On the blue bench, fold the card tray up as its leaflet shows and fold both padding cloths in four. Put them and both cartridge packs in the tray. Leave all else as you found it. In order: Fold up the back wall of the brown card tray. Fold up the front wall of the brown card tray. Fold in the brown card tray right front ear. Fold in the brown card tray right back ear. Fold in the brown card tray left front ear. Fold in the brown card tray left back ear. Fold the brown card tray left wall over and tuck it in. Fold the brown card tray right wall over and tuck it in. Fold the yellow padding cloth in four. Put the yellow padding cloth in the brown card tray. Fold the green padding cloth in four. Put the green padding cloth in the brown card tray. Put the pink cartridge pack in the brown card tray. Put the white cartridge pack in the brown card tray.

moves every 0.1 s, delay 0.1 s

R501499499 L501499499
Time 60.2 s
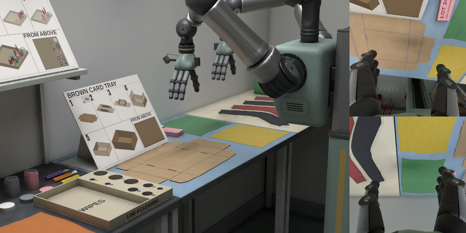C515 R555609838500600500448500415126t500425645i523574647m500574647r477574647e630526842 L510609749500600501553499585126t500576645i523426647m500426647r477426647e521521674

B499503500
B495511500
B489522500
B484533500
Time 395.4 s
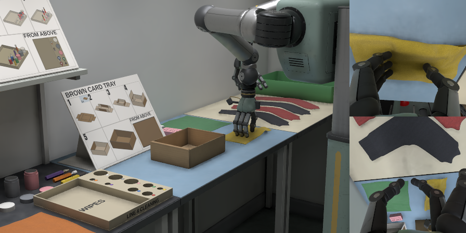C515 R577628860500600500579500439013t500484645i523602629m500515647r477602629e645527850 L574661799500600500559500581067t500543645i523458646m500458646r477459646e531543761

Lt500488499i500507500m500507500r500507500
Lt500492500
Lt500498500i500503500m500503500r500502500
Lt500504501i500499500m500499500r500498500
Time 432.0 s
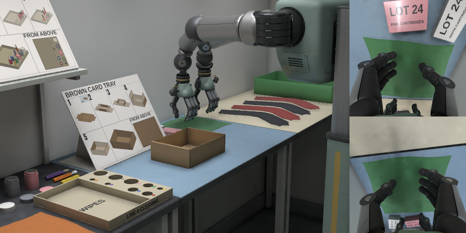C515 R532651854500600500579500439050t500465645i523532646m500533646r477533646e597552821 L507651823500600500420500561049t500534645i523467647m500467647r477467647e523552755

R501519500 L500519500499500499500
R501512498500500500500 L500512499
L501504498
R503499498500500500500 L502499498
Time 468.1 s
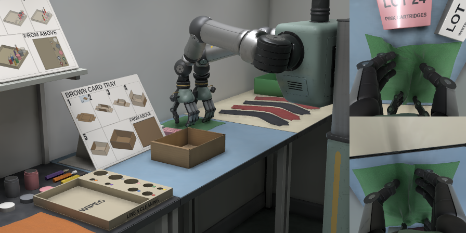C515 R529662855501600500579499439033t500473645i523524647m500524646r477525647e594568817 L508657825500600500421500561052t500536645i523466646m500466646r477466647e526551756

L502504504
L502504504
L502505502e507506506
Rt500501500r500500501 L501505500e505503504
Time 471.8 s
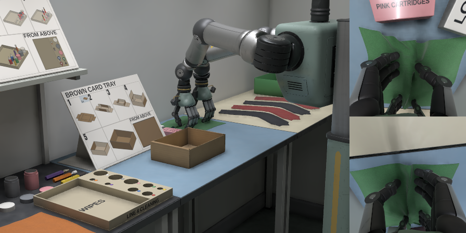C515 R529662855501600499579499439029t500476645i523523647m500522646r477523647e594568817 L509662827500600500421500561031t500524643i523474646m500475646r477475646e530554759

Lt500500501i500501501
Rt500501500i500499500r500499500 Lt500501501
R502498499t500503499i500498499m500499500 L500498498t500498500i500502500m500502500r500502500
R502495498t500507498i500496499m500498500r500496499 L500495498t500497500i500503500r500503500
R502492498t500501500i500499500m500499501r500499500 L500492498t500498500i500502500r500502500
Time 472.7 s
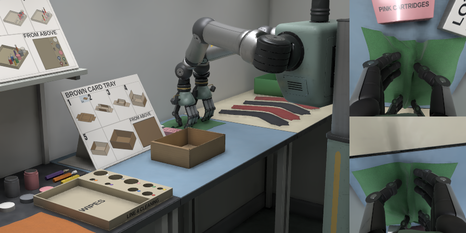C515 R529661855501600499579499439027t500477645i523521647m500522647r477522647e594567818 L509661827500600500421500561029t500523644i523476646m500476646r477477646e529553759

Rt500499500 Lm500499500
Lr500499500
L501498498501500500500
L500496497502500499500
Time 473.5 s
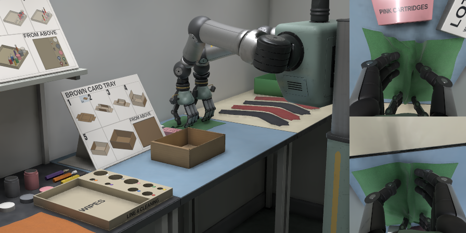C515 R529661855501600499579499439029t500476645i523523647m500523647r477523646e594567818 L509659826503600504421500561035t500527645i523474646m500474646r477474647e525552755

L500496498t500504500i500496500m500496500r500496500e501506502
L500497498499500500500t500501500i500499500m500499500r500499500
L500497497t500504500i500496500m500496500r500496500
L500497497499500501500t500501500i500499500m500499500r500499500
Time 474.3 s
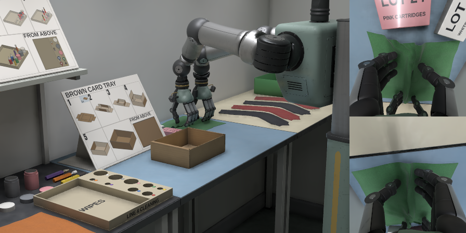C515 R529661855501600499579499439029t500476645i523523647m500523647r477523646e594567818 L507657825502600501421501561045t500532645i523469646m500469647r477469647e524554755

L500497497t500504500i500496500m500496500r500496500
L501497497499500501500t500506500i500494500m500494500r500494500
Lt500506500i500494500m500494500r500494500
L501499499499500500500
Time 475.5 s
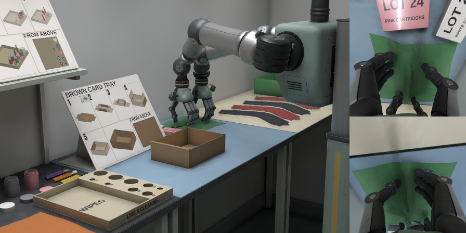C515 R529660855501600499579499439029t500476645i523523647m500523647r477523646e594566818 L507656824501600499421501561061t500540645i523462646m500461646r477461647e525554755

R503494499t500498500i500502500m500502500r500502500
R503496499t500497500i500503500m500503500r500503500
R503497499t500498500i500502500r500502500
R504497499t500496500i500504500m500504500r500504500
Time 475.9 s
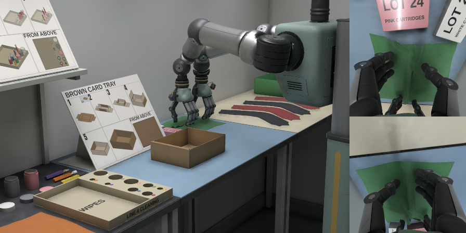C515 R529658855501600499579499439033t500474645i523525647m500525647r477525647e594565818 L507656824501600499421501561061t500540645i523462646m500461646r477461647e525554755

R504497499t500498500i500502500m500502500r500502500
R504498499t500495500i500505500m500505500r500505500
R504499499t500498500i500501500m500502500r500502500
R504498499t500496500i500504500m500504500r500504500
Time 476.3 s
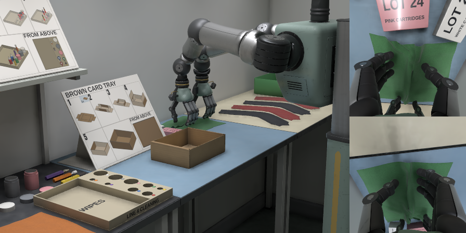C515 R530658855501600499579499439041t500470645i523529647m500528647r477528647e595564819 L507656824501600499421501561061t500540645i523462646m500461646r477461647e525554756

Rt500498500i500501500m500501500r500501500
R503498499t500495500i500505500m500504500r500504500
R503499499t500498500i500502500m500501500r500501500
R504499500t500496500i500505500m500505500r500505500
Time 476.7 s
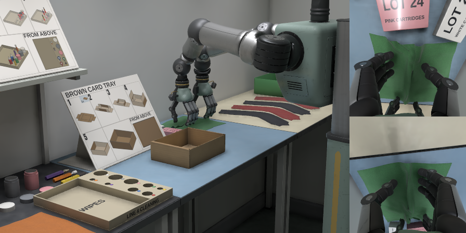C515 R530657856501600499579499439047t500467645i523532647m500531647r477531647e595563819 L507656824501600499421501561061t500540645i523462646m500461646r477461647e525554756

Rt500493500i500507500m500507500r500507500
Rm500507500r500507500
hold
hold
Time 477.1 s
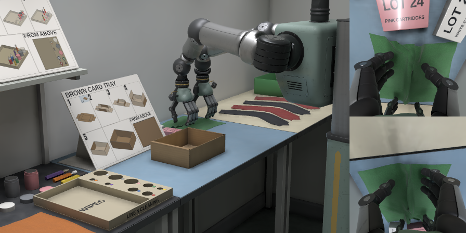C515 R531657856501600499579499439059t500461645i523538647m500538647r477538647e595563820 L507656824501600499421501561061t500540645i523462646m500461646r477461647e525554756

hold
R504499497t500498500i500502500m500502500r500502500 L501500498t500502500i500498500m500498500r500498500
R505499496
R506499496t500495500i500505500m500505500r500505500 L502500497t500505500i500495500m500495500r500495500
R506500496t500498500i500501500m500501500r500501500 L502500497t500502500i500498500m500499500r500499500
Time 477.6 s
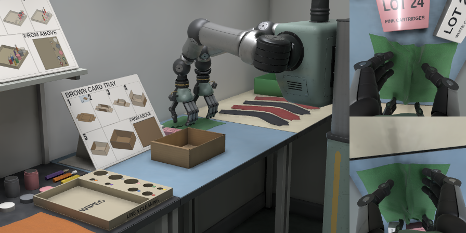C515 R531657855501600499579499439063t500459645i523540647m500540647r477540647e596562821 L507656824501600499421501561063t500541645i523461646m500460646r477460647e525554755

R505500496t500496500i500504500m500504500r500504500 L502500497t500504500i500496500m500496500r500496500e498508500
R505500496t500498500i500501500m500501500r500501500 Lt500502500i500499500m500499500r500499500e498510500
R505499496t500495500i500505500m500505500r500505500 L501500497t500505500i500495500m500496500r500496500
R505499496t500498500i500501500m500501500r500501500 L501500497t500501500i500499500m500499500r500499500e500506501
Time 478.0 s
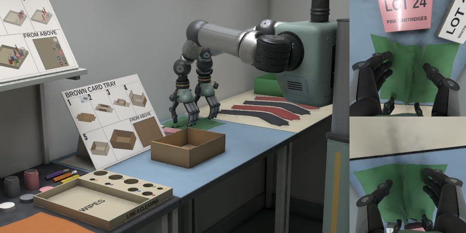C515 R533658854501600500579499439069t500456645i523543647m500543647r477543647e599560824 L508657823501600499421501561069t500544645i523457646m500457647r477457647e523555754

R506500496t500496500i500504500m500504500r500504500 Lt500504500i500496500m500496500r500496500e499507500
R505500496t500498500i500501500m500501500r500501500 L502500497t500501500i500499500m500499500r500499500
R504499496t500495500i500505500m500505500r500505500 L502500498501500501500t500505500i500496500m500495500r500495500
R505500496t500498500i500502500m500502500r500502500 L502500497t500501500i500499500m500499500r500499500
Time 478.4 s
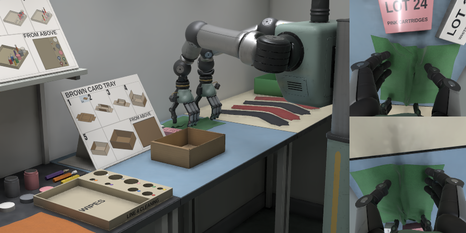C515 R534658853501600499579499439076t500453645i523546647m500546647r477546647e601559826 L508657823501600499421501561075t500547645i523454646m500454647r477454647e523556754

R505500496t500496500i500504500m500504500r500504500 L502500497500500500500t500504500i500496500m500496500r500496500
R505499496t500493500i500506500m500506500r500506500 L501500498t500507500i500493500m500494500r500494500
Rt500491500i500509500m500509500r500509500 L501500498t500510500i500490500m500491500r500491500
R502500499 L501500498
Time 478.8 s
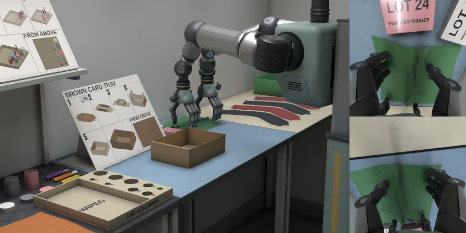C515 R536658852501600500579499439084t500449645i523550647m500550647r477550647e602558828 L508657822501600500421501561082t500551645i523450646m500451647r477450647e522556753

R502503499 L501502498i500496500
R502506498 L501506499m500498500
R501507499 L501507499
R501507500 L501507499r500499500
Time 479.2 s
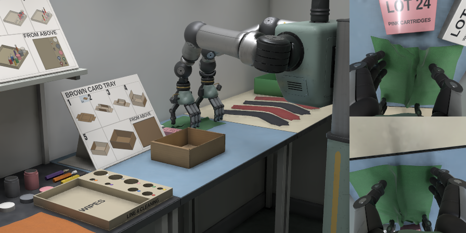C515 R536659851501600499579499439097t500442645i523557647m500557647r477557647e603559828 L508659822501600500421501561096t500558645i523443647m500444647r477444647e522557753

R501505499 L500505499
R501503498 L501503498
R502502498 L501501498
R502502499 L501501499
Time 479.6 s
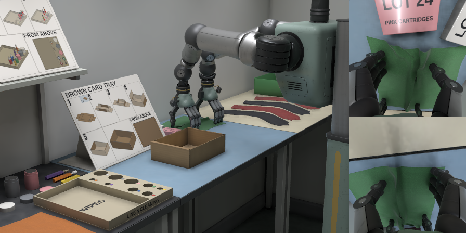C515 R536662852501600499579499439097t500442645i523557647m500557647r477557647e602561827 L508662822500600500421501561097t500558645i523443647m500443647r477443647e522559754

hold
hold
R503501498 L503501497t500502501i500498500m500498500r500498500
R505501497 L505501496
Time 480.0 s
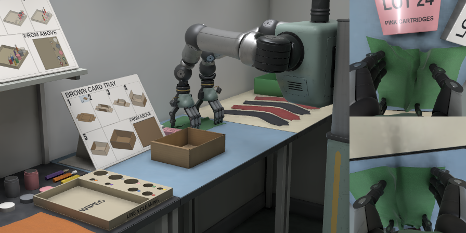C515 R536662852501600499579499439098t500442645i523557647m500557647r477557647e602561827 L508662822501600500421501561098t500559645i523443647m500443647r477443647e522559754

R505501496 L506501495t500504501i500496500m500495500r500496500
R505501496 L506501495t500501500i500499500m500497500r500497500
R506501496 L505501495t500503500i500496500m500494500r500495500
R506501496 L505501495t500501500i500499500m500497499r500497499
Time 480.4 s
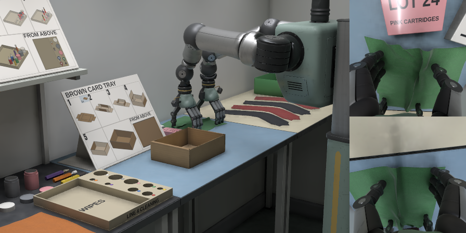C515 R537662850501600499579499439098t500441645i523557647m500557647r477557647e603560829 L510662821500600500421500561106t500564645i523440647m500440647r477440647e521558752

R505501496 L506501495t500503500i500496500m500494499r500494499
R505501496m500500499e502505502 L506501495t500501500i500498500m500497499r500497499
R506501496i500500499 L506501495t500503500i500495500m500497500r500496500
R506501497 L505501495t500501500i500498500m500501501r500501501
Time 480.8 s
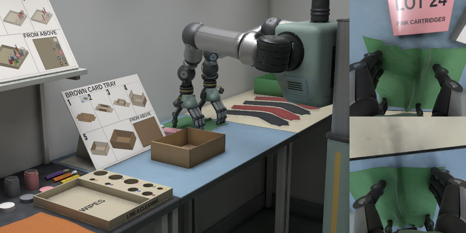C515 R539662849501600499579499439098t500441645i523557647m500557647r477557647e605560831 L512662819500600500421500561115t500567645i523437647m500435646r477435646e519557751

R505501496 L505500495t500503500i500494500m500498501r500498501
R505501496 L505500495t500500501i500497499m500500501r500500501
R506501496i500500501m500500501 L506501495t500503500i500496500m500496500r500496500
R506501497 L506501495t500501500i500499500m500498500r500498500
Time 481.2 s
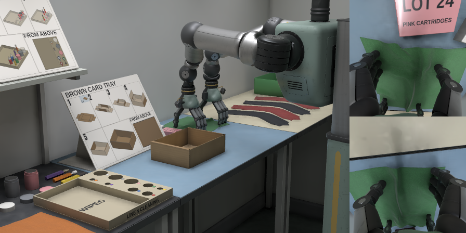C515 R540662848501600499579499439098t500441645i523557646m500557646r477557647e607559832 L513662818500600500421500561120t500571644i523432647m500433647r477433647e518557750

R505501496 L506501495t500504500i500497501m500495500r500495500
R505501496t500500499 L505501495t500500501i500500501m500498500r500498500
R505501496 L505500495t500501501i500497500m500495500r500495500
R505501497 L505500495t500498502
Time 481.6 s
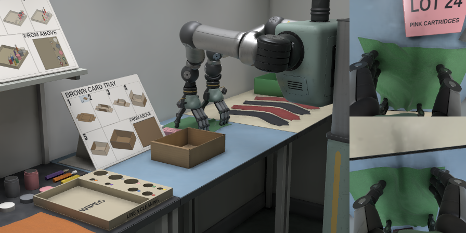C515 R542662847501600499579499439098t500441645i523557647m500557647r477557647e609559834 L515662817501600500421500561126t500575644i523429647m500428647r477428647e517556749

R504501498500500500500 Lt500497502m500498500
Rt500500501 Lt500496502m500501500
Lt500496502m500502500
Lt500496502
hold
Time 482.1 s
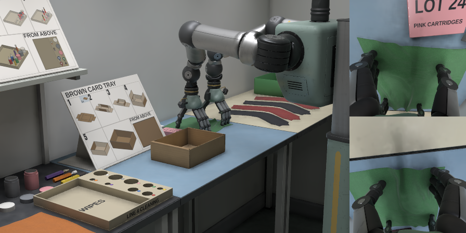C515 R543662846501600499579499439098t500441645i523557647m500557647r477557647e610558834 L516662816500600500421500561126t500574645i523427647m500426647r477425647e516556748

R501497499 L501497499r500501500
R501493499 L501494499t500497501r500502500
R501491499 L501492499
R501491499t500502500i500499500m500499500r500498500 L501491499t500501499i500502500m500502500r500501500
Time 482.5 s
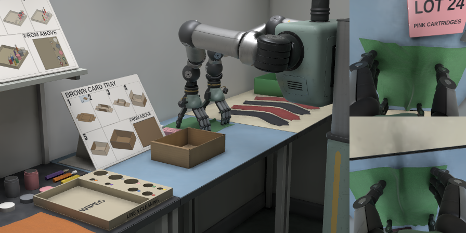C515 R543661846501600499579499439098t500441645i523557647m500557647r477557647e610558835 L516661816500600500421500561126t500572646i523427647m500427647r477426647e516555748

R501493500t500503500r500499500 L500492499t500502499i500501500m500501500
R500496500t500508500i500496500m500496500r500496500 L500496500t500496501i500504501m500504501r500503501
R499499500t500502500i500498500m500498500r500498500 L499498501t500501499i500501500m500501500r500501500
R499499500t500504500i500498500m500498500r500497500 L499499500t500498499i500504500m500504500r500504500
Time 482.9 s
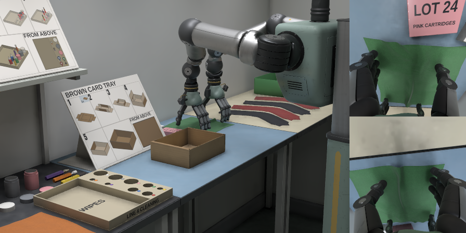C515 R543659846501600499579499439094t500444645i523556647m500556647r477556647e610556835 L516658816501600500421501561125t500572646i523429647m500429647r477428647e516553748

R499499500t500513501i500493501m500493501r500492501 L499499500t500498498i500504499m500504499
R499499500t500499500i500497500m500497500r500497500 L499499500t500497499i500504499r500504499
R500499500t500498500i500499500m500499500 L499499500t500497500i500504500m500504500r500504500
R500499500t500503500i500497500m500497500r500497500 L499499500t500497500i500505500m500505500r500504500
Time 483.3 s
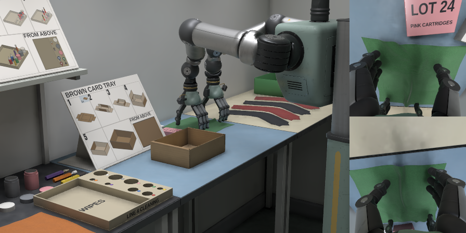C515 R542659847501600499579499439082t500451646i523551647m500551647r477550647e609556834 L515658816501600500421501561117t500569645i523434646m500434647r477432647e517554748

R499499501t500498499i500500499m500500499r500499499 L499499500t500497500i500506500m500505500r500504500
R499499501t500502500i500497500m500497500r500498500 L499499500t500496500i500505500m500505500r500504500
R499499500t500503500r500498500 L499499500i500505500m500505500r500504500
R499499500t500511499i500495500m500495500r500494500 L499499500t500496500i500505500m500505500r500504500
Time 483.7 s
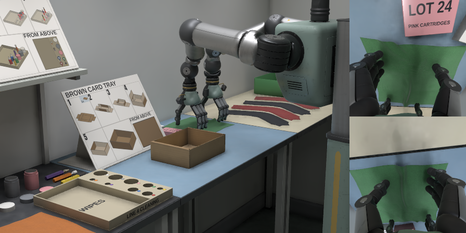C515 R541658847501600499579499439083t500449645i523550647m500550647r477549646e609557833 L515658817501600500421501561108t500565645i523440646m500439647r477438647e517554748

Rt500501500i500498500m500498500r500498500 L499499500t500493500i500505500m500505500r500504500
R500498500t500501500r500498500 L499499500t500491500i500505500m500505500r500505500
R499498500t500509500i500494500m500494500r500494500 L499499500t500491500i500505500m500505500
R499499500t500499500i500497500m500497500r500498500 L499499501t500492500i500505500m500505500r500505500
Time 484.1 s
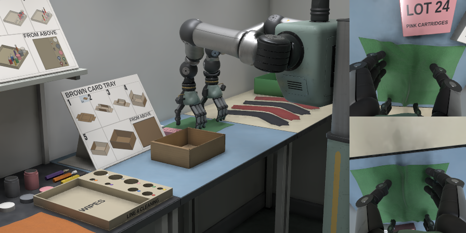C515 R540658848501600499579499439076t500453645i523546647m500547647r477545647e608557833 L514658817501600500421501561096t500559645i523446646m500445647r477442647e517554749

R499499500t500499500i500499500m500499500 L499498501t500494500i500505500m500505500r500504500
R499499500t500505499i500495500m500495500r500496500 L499498500t500499499i500505500m500505500r500505499
R499499500t500501500i500499500m500499500r500499500 L499499500t500497499i500505500m500505500r500504499
R499499500t500503500i500498500m500498500r500498500 L499499500i500505500m500505500r500505500
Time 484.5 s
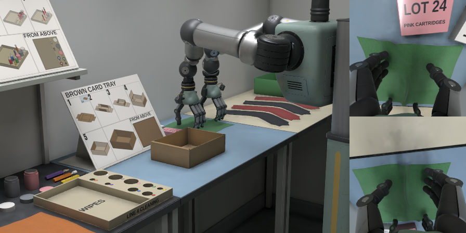C515 R539658848501600499579499439070t500456645i523543647m500543647r477542647e607557832 L513657818501600500421501561083t500552645i523451646m500451646r477448647e518554749

R500498501t500509499i500494500m500494500r500494500 L499499500t500494500i500505500m500505500r500506500
R500498500t500502500i500498500m500498500r500498500 L499499500t500496500i500505500m500505500r500506500
R499499500t500502500 L499499500t500494500i500505500m500505500r500506500
R499499500i500499500m500499500r500499500 L499498500t500496500i500505500m500505500r500506500
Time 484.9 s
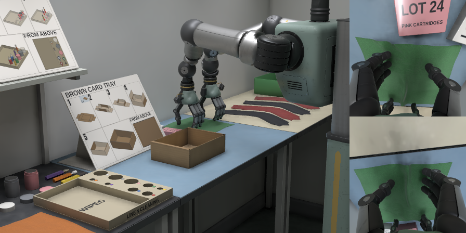C515 R539658849501600499579499439059t500462645i523538647m500538647r477538647e606557831 L512657819501600500421501561073t500548645i523457646m500457646r477454646e518554750

R499499500r500499500 L499498500t500494500i500505500m500505500r500506500
R500499500m500498500 L499499500t500496500r500505500
Lt500495500r500504500
Li500502500m500502500r500502500
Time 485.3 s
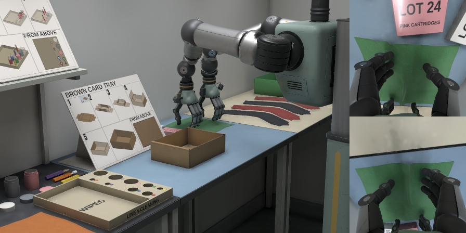C515 R538658849501600499579499439059t500461645i523538647m500538647r477537647e605558830 L511657819501600500421501561063t500543645i523462646m500462646r477460646e519554750

R501502499 L501502499t500490499i500506500m500506500r500505500
R501505499 L501505499t500498500i500500501m500501500r500501500
R501507499 L501507499i500499500m500499500
R501507500 L501507499i500497500
